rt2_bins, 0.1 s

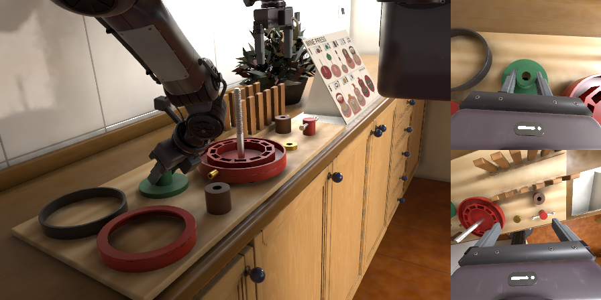R 471 -258 245, 0 0 -100, -17 -99 0, 110. L 552 131 46, 71 -6 -70, -8 -100 0, 39. Base. Camera 12 644 360, 55 -76 -35, -83 -56 -7

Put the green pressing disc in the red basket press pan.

0 128 128 128 128 128 128 0 128 128 133 128 128 128 184 128 128 128
